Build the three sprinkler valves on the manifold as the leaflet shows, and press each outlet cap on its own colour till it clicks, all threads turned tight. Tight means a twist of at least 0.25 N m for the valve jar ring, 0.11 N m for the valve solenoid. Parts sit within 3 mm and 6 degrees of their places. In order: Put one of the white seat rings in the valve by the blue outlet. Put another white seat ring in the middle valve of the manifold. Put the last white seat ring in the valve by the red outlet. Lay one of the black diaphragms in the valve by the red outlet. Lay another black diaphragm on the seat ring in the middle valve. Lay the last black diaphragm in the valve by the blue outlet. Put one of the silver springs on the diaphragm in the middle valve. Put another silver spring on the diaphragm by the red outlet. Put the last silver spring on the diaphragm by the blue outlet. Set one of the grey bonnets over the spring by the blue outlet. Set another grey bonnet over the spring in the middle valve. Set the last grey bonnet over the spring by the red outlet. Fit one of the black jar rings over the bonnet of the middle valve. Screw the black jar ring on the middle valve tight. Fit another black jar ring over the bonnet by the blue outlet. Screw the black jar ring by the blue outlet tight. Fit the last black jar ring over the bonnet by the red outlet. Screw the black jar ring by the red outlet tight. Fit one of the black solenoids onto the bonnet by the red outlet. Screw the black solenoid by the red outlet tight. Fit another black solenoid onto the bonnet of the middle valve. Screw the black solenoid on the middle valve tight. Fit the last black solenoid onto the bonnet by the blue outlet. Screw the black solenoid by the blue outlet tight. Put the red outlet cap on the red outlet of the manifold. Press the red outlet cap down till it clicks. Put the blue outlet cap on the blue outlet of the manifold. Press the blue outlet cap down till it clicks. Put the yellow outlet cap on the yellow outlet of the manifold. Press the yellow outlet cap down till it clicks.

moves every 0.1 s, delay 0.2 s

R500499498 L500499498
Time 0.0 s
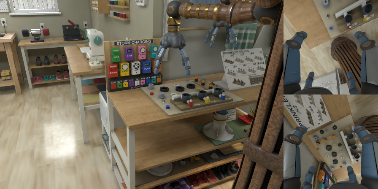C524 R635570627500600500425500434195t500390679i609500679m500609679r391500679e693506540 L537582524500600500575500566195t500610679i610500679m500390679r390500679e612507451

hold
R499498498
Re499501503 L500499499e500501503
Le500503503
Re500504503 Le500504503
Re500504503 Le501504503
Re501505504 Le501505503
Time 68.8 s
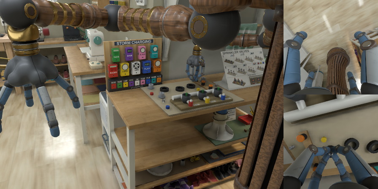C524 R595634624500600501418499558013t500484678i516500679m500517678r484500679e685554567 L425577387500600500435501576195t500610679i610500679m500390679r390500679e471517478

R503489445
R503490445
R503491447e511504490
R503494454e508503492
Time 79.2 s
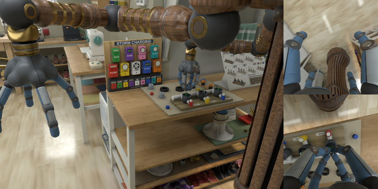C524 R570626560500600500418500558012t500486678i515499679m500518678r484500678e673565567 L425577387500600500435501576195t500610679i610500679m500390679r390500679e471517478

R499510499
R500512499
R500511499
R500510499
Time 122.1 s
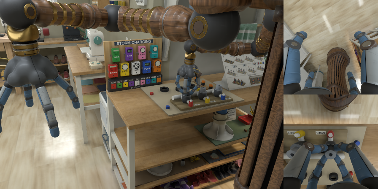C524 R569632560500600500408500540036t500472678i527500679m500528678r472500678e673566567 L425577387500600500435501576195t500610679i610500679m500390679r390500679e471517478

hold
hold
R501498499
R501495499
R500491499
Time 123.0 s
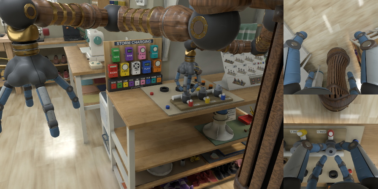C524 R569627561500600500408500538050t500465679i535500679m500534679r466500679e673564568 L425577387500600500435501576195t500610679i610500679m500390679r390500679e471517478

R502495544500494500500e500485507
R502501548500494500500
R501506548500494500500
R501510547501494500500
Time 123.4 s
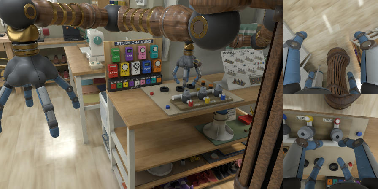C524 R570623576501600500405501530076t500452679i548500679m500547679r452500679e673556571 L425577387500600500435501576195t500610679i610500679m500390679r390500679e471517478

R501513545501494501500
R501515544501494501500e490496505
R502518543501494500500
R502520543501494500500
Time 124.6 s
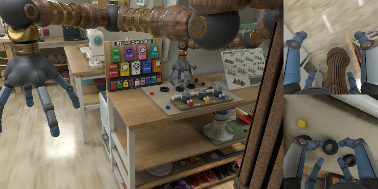C524 R570642620500600500400500505076t500452679i548500679m500548679r452500679e663555575 L425577387500600500435501576195t500610679i610500679m500390679r390500679e471517478

hold
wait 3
R501505499e495500501
R501512498e494503500
R500516498
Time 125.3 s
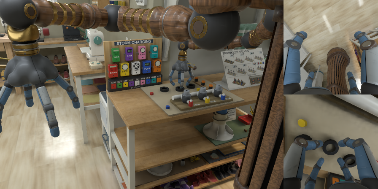C524 R570643621500600500400500504076t500452679i548500679m500548679r452500679e663556575 L425577387500600500435501576195t500610679i610500679m500390679r390500679e471517478

R500517499t500503500i498500500m500497500r503500500
R500512499t500505500i495500500m500495500r505500500
R500506498m500495500r505500500
Rt500505500i495500500m500495500r505500500
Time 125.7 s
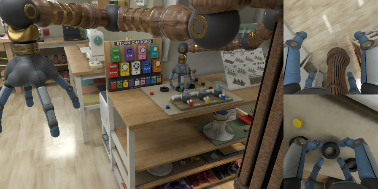C524 R570649621500600500400500504076t500452679i548500679m500548679r452500679e662558574 L425577387500600500435501576195t500610679i610500679m500390679r390500679e471517478

R501500499t500505500i495500500m500495500r505500500
Rt500505500i495500500m500495500r505500500
Rt500502500i495500500m500494500r505500500
R501500499i498500499m500497499r502500499
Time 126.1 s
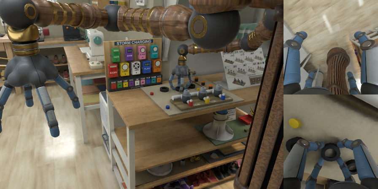C524 R570651620500600500400500504064t500459679i542500679m500543679r458500679e662559574 L425577387500600500435501576195t500610679i610500679m500390679r390500679e471517478

Rt500505498i493500497m500492497r507500497
R501500499t500508497i489500496m500488495r512500495
R501496499t500510496i486500495m500485494r515500494
R501492499500498500500m500486495
R502486497500487500500
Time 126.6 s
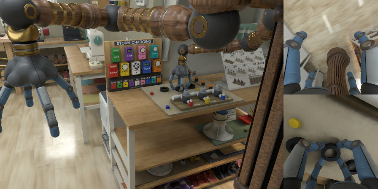C524 R570651620500600500400500504061t500461679i540500679m500541679r460500679e662559574 L425577387500600500435501576195t500610679i610500679m500390679r390500679e471517478

R503481494500475500500r513499495e503484506
R507477487500464500500e510479506
R512475479500456500500e517477504
R516474471500453500500e522477501
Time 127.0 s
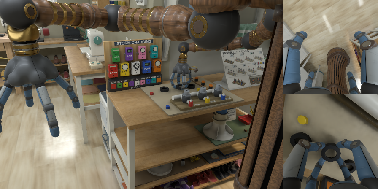C524 R571646619500600500401500484060t500461678i540500679m500541678r460500678e664555575 L425577387500600499435501576195t500610679i610500679m500390679r390500679e471517478

R519473466500452500500e525477498
R521475463499452499500e527476496
R522477462499452499500e524475496
R522479460499452499500e525477494
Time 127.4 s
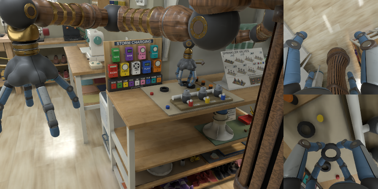C524 R577635608499600501436501423060t500461678i540500679m500540678r460500678e676544575 L425577387500600500435501576195t500610679i610500679m500390679r390500679e471517478

R522481459499452500500e523477493
R523484459499452500500e523475492
R523487460499452499500
R519492465499452499500
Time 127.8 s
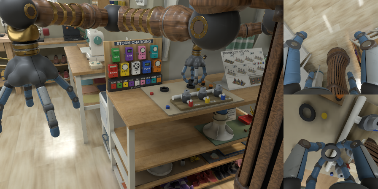C524 R587626591500600501505501400060t500461678i540500679m500540678r460500678e688533572 L425577387500600499435501576195t500610679i610500679m500390679r390500679e471517478

R515496472499454500500
R511499480499459500500
R507501486499465500500
R504501491499475499500
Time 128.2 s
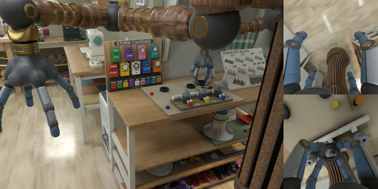C524 R596622576499600501571501430060t500461678i540500679m500540678r460500678e697524568 L425577387500600500435501576195t500610679i610500679m500390679r390500679e471517478

R502500495499485500500
hold
R501499499500499500500
Ri487499495m500487496r512501496
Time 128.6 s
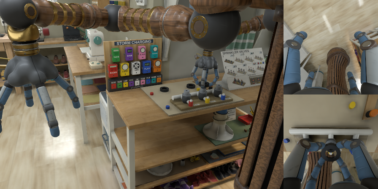C524 R598623572500600500593500463060t500461678i540500679m500540678r460500678e698520567 L425577387500600499435501576195t500610679i610500679m500390679r390500679e471517478

hold
hold
R499504499
R499510500
R500513500
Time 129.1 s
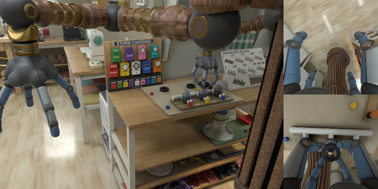C524 R599623572500600500593500464060t500461678i540500678m500540679r460500678e698520567 L425577387500600499435501576195t500610679i610500679m500390679r390500679e471517478

R500513499
R500513499
R500513499
R500510499
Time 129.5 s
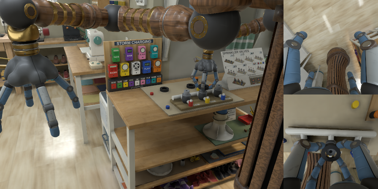C524 R598628572500600500593500464060t500461678i540500678m500540679r460500678e697524568 L425577387500600499435501576195t500610679i610500679m500390679r390500679e471517478

R500507499
R500505499
R500503499
R500501499i487501495r513499496
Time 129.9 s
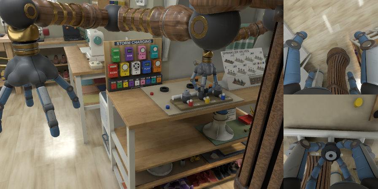C524 R598633572500600500593500464060t500461678i539499678m500541679r460500678e696527568 L425577387500600499435501576195t500610679i610500679m500390679r390500679e471517478

hold
hold
R500501499500520500500
R500502499500541500500
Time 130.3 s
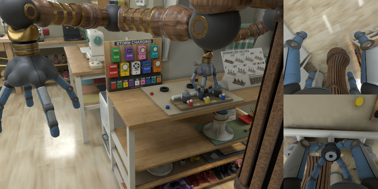C524 R598634572500600500593500464060t500461678i539499678m500541679r460500678e696527568 L425577387500600500435501576195t500610679i610500679m500390679r390500679e471517478

R500502499501548500500
R500501499501549500500
R500502499501549500500
R500502499501550500500
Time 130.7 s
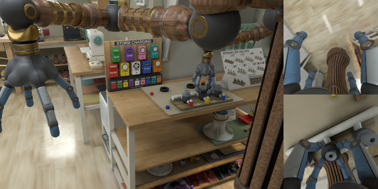C524 R598634572500600500558500419060t500461678i539499678m501541679r460501678e698534565 L425577387500600500435501576195t500610679i610500679m500390679r390500679e471517478

R499501499501551500500m498487495r512498496
R499502499500551500500
R499502499500551500500
R499501499501551500500
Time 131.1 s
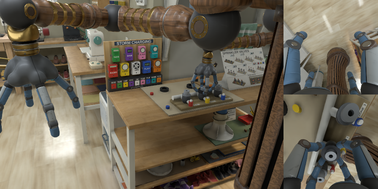C524 R598634572500600500485500401059t500461678i540499678m501540678r461500678e701547560 L425577387500600500435501576195t500610679i610500679m500390679r390500679e471517478

R499501499501551500500e496529488
R499501499500551500500
R499502500500552500500i486503495
R499501500500553499500
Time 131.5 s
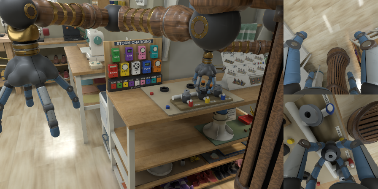C524 R599634572500600500420500440060t500461678i540499678m501540678r461500678e701560553 L425577387500600500435501576195t500610679i610500679m500390679r390500679e471517478

R499501500500553499500
R499501500500553500500
R499501500501554500500
R499502500501555500500
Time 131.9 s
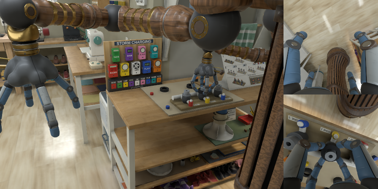C524 R599634572500600500401500516060t500461678i540499678m500540678r461499678e699574546 L425577387500600500435501576195t500610679i610500679m500390679r390500679e471517478

R499501500500556500500
R499501500500556500500i487503495m499489496
R500502500500553500500e476532477
R500501500500549500500e481523482
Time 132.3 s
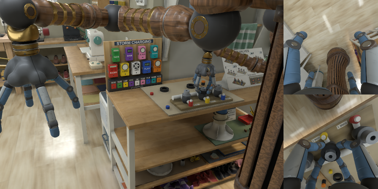C524 R598635572500600500447501585060t500460679i539499678m499540678r460499678e692591535 L425577387500600500435501576195t500610679i610500679m500390679r390500679e471517478

R500501500501548500500e489512491
R500501500501547500500e496504498
R500501500500547500500e498501500
R500501500500547500500e499500500
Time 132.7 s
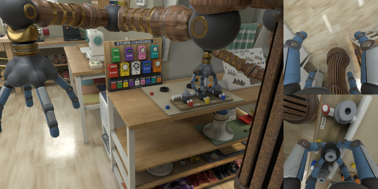C524 R598635572500600500511500599060t500461679i539500678m499540678r460499678e684601527 L425577387500600500435501576195t500610679i610500679m500390679r390500679e471517478

R500501500501546500500e500500500
R500501499501541501500t500506498i492501498m501493498r509500498e501500500
R500501499500525501500t500501500i498500500m500498500r502500500e503498502
R500501500500506500500t500499500i501500500m499500500r499499500e508490509
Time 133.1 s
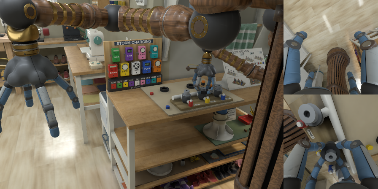C524 R598635572501600500578500562060t500461678i539500678m499540678r459499679e684601527 L425577387500600500435501576195t500610679i610500679m500390679r390500679e471517478

R500501500500488500500t500498500i501500500m500501500r499499500e515480516
R501501499500477501500t500497500i502500500m500501500r498500500
R501500499500473501500t500497500i503500500m501502500r498500500
R501499499500470500500t500496500i504500500m501504500r496501500e512479517
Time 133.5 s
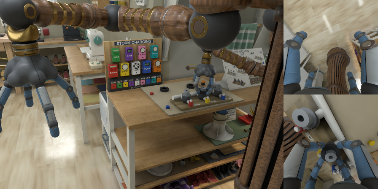C524 R598635572501600499581500558063t500460679i540500678m498542679r457498679e688597531 L425577387500600500435501576195t500610679i610500679m500390679r390500679e471517478

R501498500500461500500
R500498499500451501500t500497500i503500500m501502500e515466524
R500499499500447501500i502500500
R501499499499447500500i502500500
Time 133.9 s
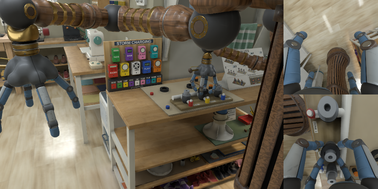C524 R598635572501600500534500594072t500455679i544500678m499546679r454499679e694587538 L425577387500600500435501576195t500610679i610500679m500390679r390500679e471517478

R501499499499447500500m500501500e508465523
R500498499500448501500
R500498499500449501500
R500499499500449500500
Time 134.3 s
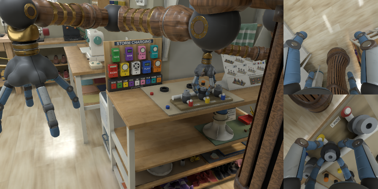C524 R598635572501600500454500589073t500453679i546500678m500546679r453499679e699571548 L425577387500600499435501576195t500610679i610500679m500390679r390500679e471517478

R500499499500451500500
R501499499499456500500e499480511
R501499499499459500500
R500499498500458500500
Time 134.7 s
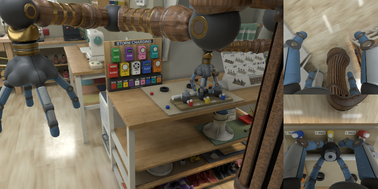C524 R598635572500600501408500540074t500453679i546500678m500547679r453499679e701557555 L425577387500600499435501576195t500610679i610500679m500390679r390500679e471517478

R500498499500455500500
R500498499500452500500
R500499499500450500500
R500499499500450500500
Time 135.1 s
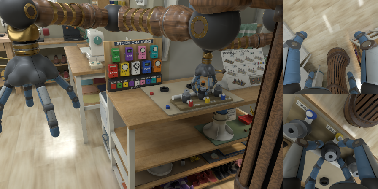C524 R598635572501600500406501465074t500453679i546500678m500547679r453499679e700548560 L425577387500600499435501576195t500610679i610500679m500390679r390500679e471517478

R501499499500451500500
R501498499500452501500
R501499499500452501500e492473510
R500499499500452500500
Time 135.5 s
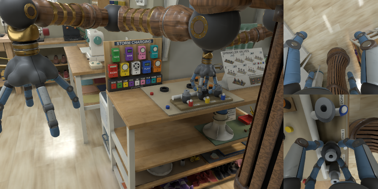C524 R598635572500600501449501414074t500453679i546500678m500547679r453499679e698536565 L425577387500600499435501576195t500610679i610500679m500390679r390500679e471517478

R500499499500452500500t500502500i499500500m500498500r503501499
R500498499500452500500t500505500i496500500m500495500r506501499
R500498499500452500500r505501500
R501499499500464500500t500505500i496500500m500495500r504500500
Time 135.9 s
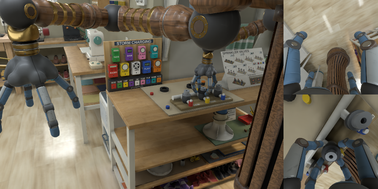C524 R598635572500600500530500405072t500455679i546500678m500546679r454500679e695524569 L425577387500600499435501576195t500610679i610500679m500390679r390500679e471517478

R501499499500484500500t500504500i496500500m500495500r504500500
R500499499500507500500t500504500i496500500m501500500r501500500
R500499499500530500500t500499500i496500500
R500499499500544500500t500503499i496500499m500494498r505500499
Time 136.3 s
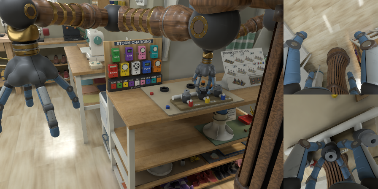C524 R598635572500600500566500425063t500460679i542500679m499542679r458500679e692517571 L425577387500600499435501576195t500610679i610500679m500390679r390500679e471517478

R500500498500548500500t500506498i491501497m499487496r510499497
R500500499500549500500t500510497i487501495m499484495r514500495
R500500499500549500500
R500499499501549500500e504523493
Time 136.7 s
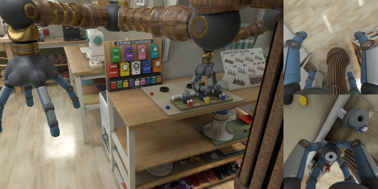C524 R598635572500600500505500400060t500461679i540499679m501541679r460500679e696526568 L425577387500600500435501576195t500610679i610500679m500390679r390500679e471517478

R499499498501550500500
R499499499500550500500
R499499499500550500500t500508496m499487495
R499499499500550500500
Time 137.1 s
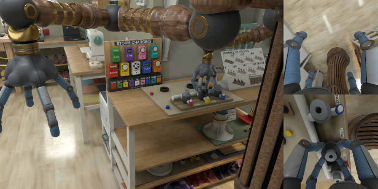C524 R599635572500600500434500425060t500461679i540499679m501540679r461500679e699537564 L425577387500600500435501576195t500610679i610500679m500390679r390500679e471517478

R499499499500550500500e499526491
R499499499500549500500
R499499499500549500500
R499499499501550500500
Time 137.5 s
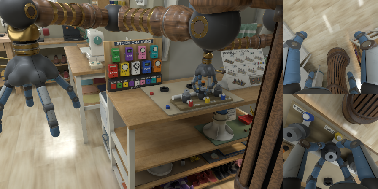C524 R599635572500600500400500492060t500461678i540499679m501540679r461500678e701549559 L425577387500600499435501576195t500610679i610500679m500390679r390500679e471517478

R499499499501550499500
R499499500500550500500
R499499500500551500500e493531485
R499499500500552500500
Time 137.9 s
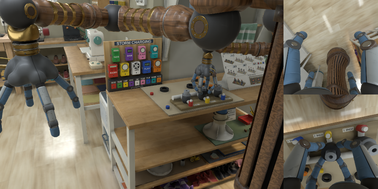C524 R599635572500600500423500564060t500460678i540498678m501540678r461499678e701563552 L425577387500600500435501576195t500610679i610500679m500390679r390500679e471517478

R499499500501552500500
R499499500501552500500m500489496
R499499500500553500500e484534480
R499499500500555500500
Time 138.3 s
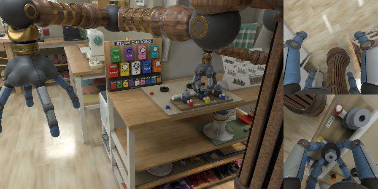C524 R598635572500600500493500600060t500460678i540498678m500540678r460499679e698578543 L425577387500600500435501576195t500610679i610500679m500390679r390500679e471517478

R499499500501556499500
R500499500501556499500e475534476
R500499499501539500500
R500499499501516500500
